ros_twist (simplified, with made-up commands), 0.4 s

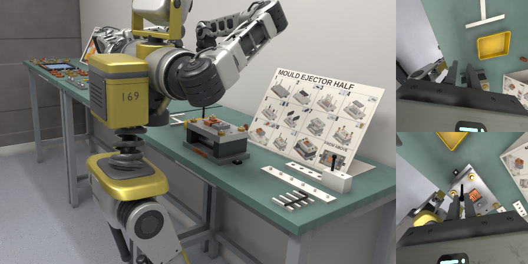R 295 141 192, 0 0 -100, 90 -44 0, 12. L 262 301 177, 1 0 -100, 92 -39 1, 21. Base. Camera -422 -959 488, 51 80 -32, 85 -52 4

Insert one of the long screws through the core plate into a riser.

right_twist: {linear: {x: 0.001, y: -0.001, z: -0.025}, angular: {x: 0.00, y: 0.00, z: 0.00}}
right_gripper: {position: 0.000}
left_twist: {linear: {x: 0.000, y: 0.000, z: 0.000}, angular: {x: 0.00, y: 0.00, z: 0.00}}
left_gripper: {position: 0.021}
cmd_vel: {linear: {x: 0.000, y: 0.000}, angular: {z: 0.000}}
